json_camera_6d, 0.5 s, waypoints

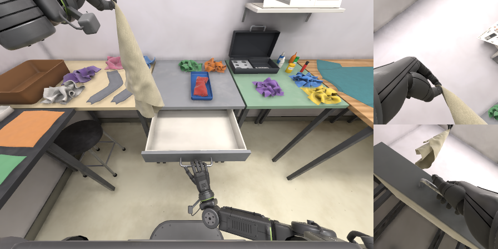R 30 199 619, -27 -41 87, -11 -89 -45, 0, tips 54 80 67, 20 68 88, 4 70 93, -11 66 89, -27 58 76. L -169 -280 299, 19 -27 94, -12 95 30, 0, tips 12 -35 103, 14 -43 104, 5 -38 52, -9 -36 47, -18 -35 43. Base. Head 0 49. Camera 1268, 0 -66 -75
{"right": {"position": [0.030, 0.199, 0.619], "rotation": [-0.957, 0.215, -0.194, -0.109, -0.887, -0.449], "gripper": 0.000, "thumb": [0.054, 0.080, 0.067], "index": [0.020, 0.068, 0.088], "middle": [0.004, 0.070, 0.093], "ring": [-0.011, 0.066, 0.089], "little": [-0.027, 0.058, 0.076]}, "left": {"position": [-0.169, -0.280, 0.299], "rotation": [0.974, 0.172, -0.149, -0.121, 0.946, 0.301], "gripper": 0.000, "thumb": [0.012, -0.035, 0.103], "index": [0.014, -0.043, 0.104], "middle": [0.005, -0.038, 0.052], "ring": [-0.009, -0.036, 0.047], "little": [-0.018, -0.035, 0.043]}, "base": [0.000, 0.000, 0.000], "head": [0.001, 0.852]}

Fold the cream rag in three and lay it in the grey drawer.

{"right": {"position": [0.029, 0.218, 0.603], "rotation": [-0.961, 0.206, -0.183, -0.101, -0.881, -0.462], "gripper": 0.000, "thumb": [0.053, 0.081, 0.067], "index": [0.020, 0.067, 0.088], "middle": [0.004, 0.070, 0.093], "ring": [-0.011, 0.065, 0.089], "little": [-0.025, 0.054, 0.075]}, "left": {"position": [-0.169, -0.279, 0.299], "rotation": [0.974, 0.172, -0.149, -0.121, 0.946, 0.302], "gripper": 0.000, "thumb": [0.014, -0.044, 0.099], "index": [0.016, -0.034, 0.100], "middle": [0.005, -0.038, 0.052], "ring": [-0.009, -0.036, 0.047], "little": [-0.018, -0.034, 0.043]}, "base": [0.000, 0.000, 0.000], "head": [0.000, 0.852]}
